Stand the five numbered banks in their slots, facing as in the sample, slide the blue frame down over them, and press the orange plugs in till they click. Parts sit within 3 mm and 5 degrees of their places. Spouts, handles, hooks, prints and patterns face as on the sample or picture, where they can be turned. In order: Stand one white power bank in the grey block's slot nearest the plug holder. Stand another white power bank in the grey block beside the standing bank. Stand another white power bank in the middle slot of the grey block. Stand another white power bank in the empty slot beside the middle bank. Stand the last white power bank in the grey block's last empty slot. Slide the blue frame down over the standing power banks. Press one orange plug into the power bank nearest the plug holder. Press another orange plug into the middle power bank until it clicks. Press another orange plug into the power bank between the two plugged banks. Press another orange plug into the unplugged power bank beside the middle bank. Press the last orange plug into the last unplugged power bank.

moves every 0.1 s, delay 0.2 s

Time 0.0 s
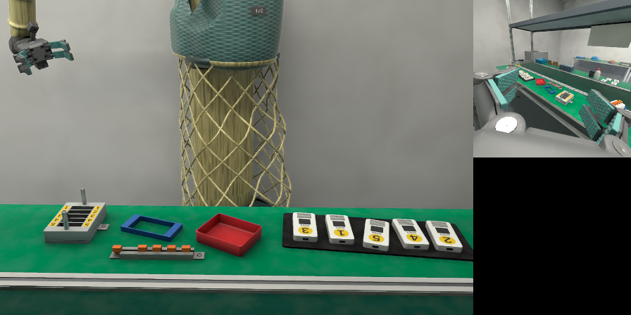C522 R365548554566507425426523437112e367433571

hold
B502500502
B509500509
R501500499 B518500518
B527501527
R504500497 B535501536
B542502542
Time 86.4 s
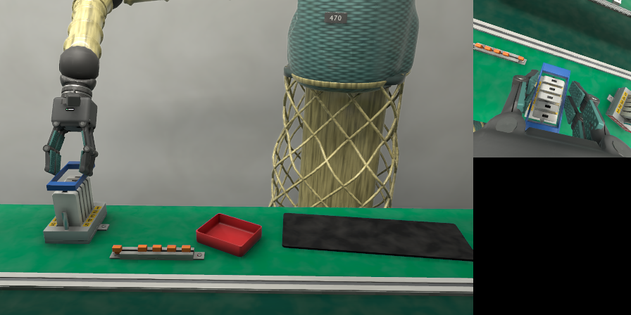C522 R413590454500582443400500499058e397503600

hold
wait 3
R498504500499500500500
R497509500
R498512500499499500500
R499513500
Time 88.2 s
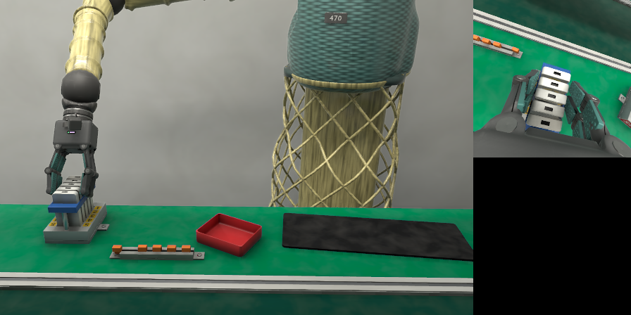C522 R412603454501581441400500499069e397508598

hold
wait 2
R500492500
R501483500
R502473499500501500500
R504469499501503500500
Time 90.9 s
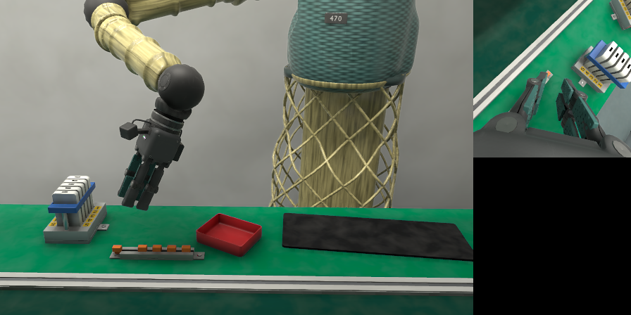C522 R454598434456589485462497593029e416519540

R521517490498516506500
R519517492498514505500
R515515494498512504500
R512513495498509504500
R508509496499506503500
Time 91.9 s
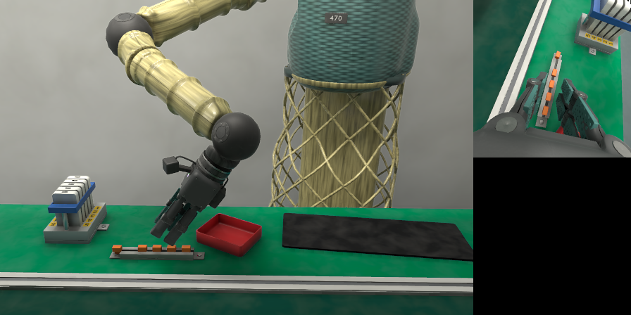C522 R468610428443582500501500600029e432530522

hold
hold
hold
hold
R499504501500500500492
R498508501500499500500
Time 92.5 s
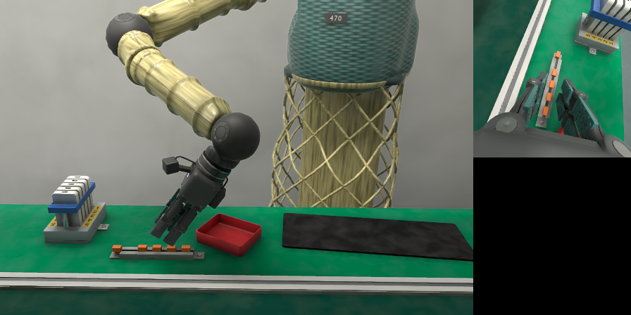C522 R468610428443582500501500600029e432530522

R498511501
R499511501
R500509501
R500506501
R500503500
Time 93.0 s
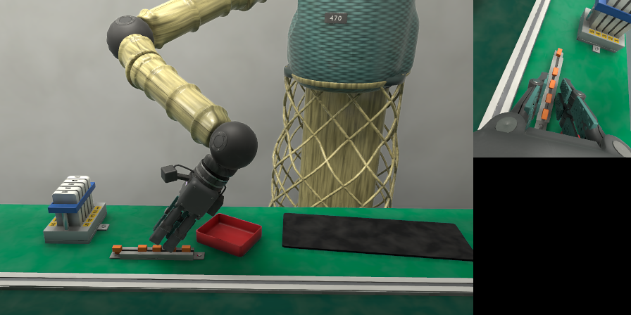C522 R467616428443582500500500600021e433532522

R500501500
hold
R500500500500500500479
hold
hold
R501499500
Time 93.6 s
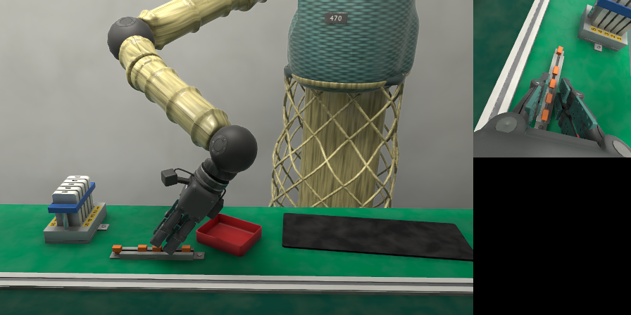C522 R467617428443582500500500600010e433533522

hold
hold
hold
R500493500
R500485500
R498474501
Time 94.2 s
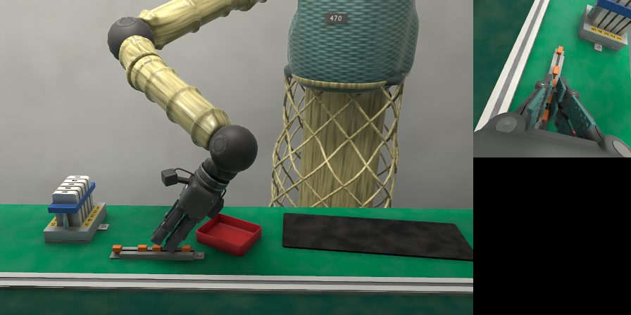C522 R467615428443582500500500600010e432532522

R494466503e490487506
R483463506
R472466511
R464471514
R459476515
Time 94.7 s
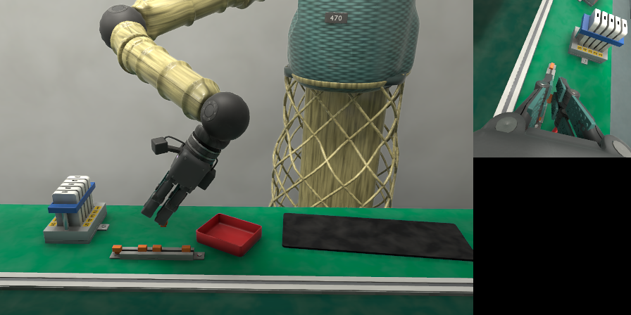C522 R459598431443582500500500600010e425524528

R458480516
R458481516
R461486514e482489528
R466490512e486493524
R472495510e490497519
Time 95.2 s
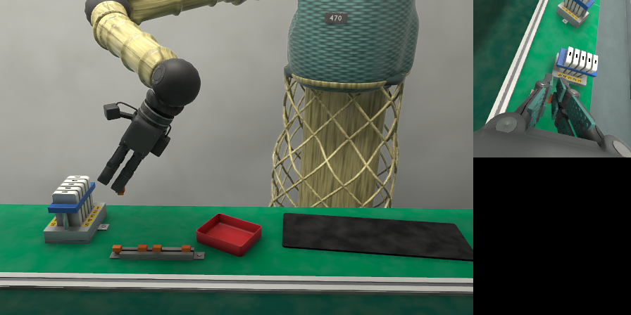C522 R437588440443582500500500600010e413515543

R479499508500499501500
R486501506
R492500503
R497500501
hold
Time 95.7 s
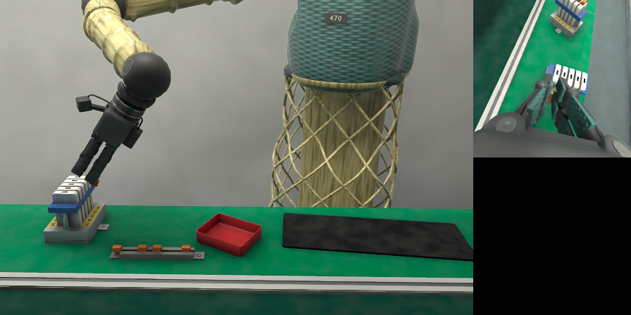C522 R426587444442582499499500600010e409513551

hold
hold
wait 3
R492500501
R482501502
R470502504
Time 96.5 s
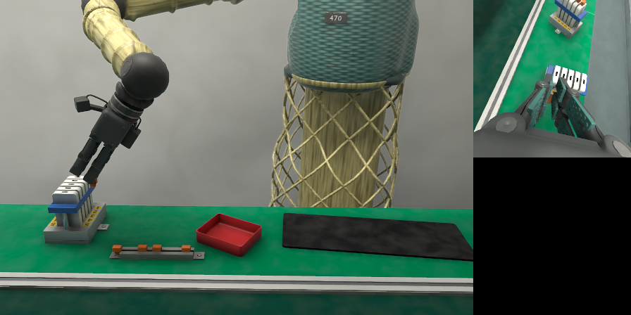C522 R424587444442581500499500600010e409513551

R464504505
R473507504
R487509502500500500500
R497510500
R500510500
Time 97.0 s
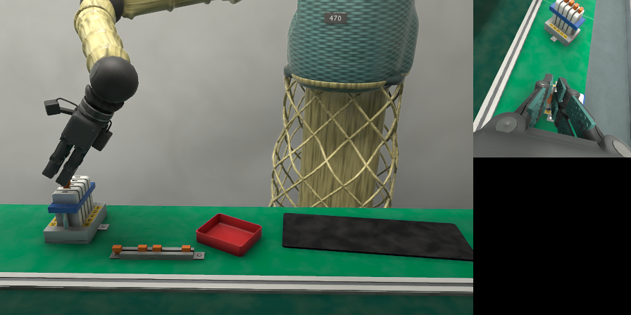C522 R410591445443582500499500600010e407513557

R501511500
R501512500
R501507500
R501504500
R501503500
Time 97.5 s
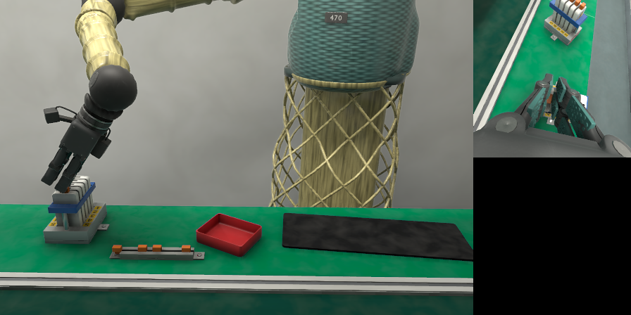C522 R410593445442581500499500600010e407514556

hold
hold
R501502500500500499511
R501501500
hold
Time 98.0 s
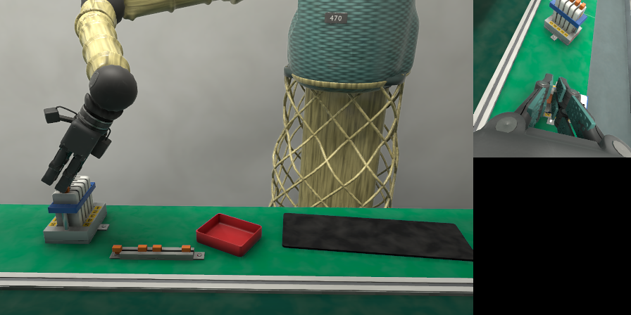C522 R410593445442582500499500600013e407513556

hold
hold
hold
R501492499e500502501
R501485499e499498502
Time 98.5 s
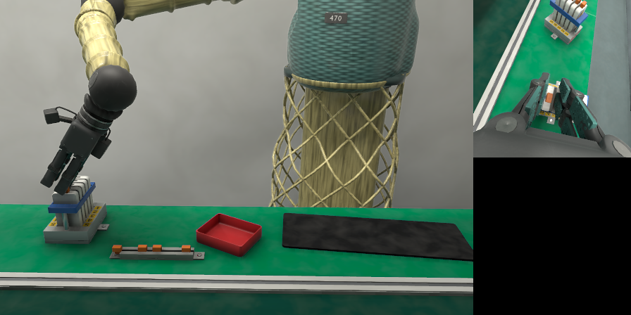C522 R410593445443582500499500600021e407513556

R505482499
R511483496500500500508
R523494490
R534507486
R540518483500501501500
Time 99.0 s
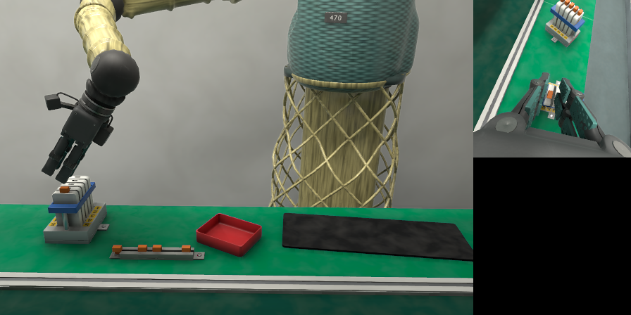C522 R415586443443582499499500600029e407512554

R543523482
R544526482e521521468
R543527482
R540527484500501500500
R533524486
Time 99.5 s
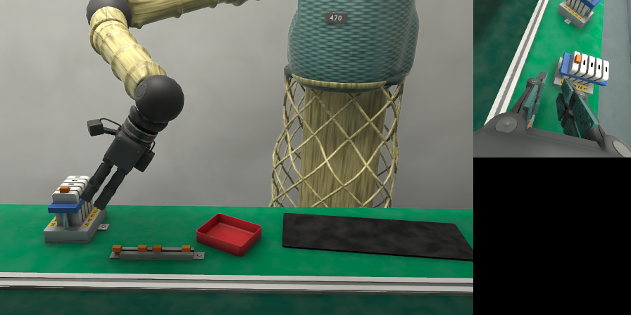C522 R438599434442582500500500600029e418521537

R526521490
R519516492
R513511495
R508508497
hold
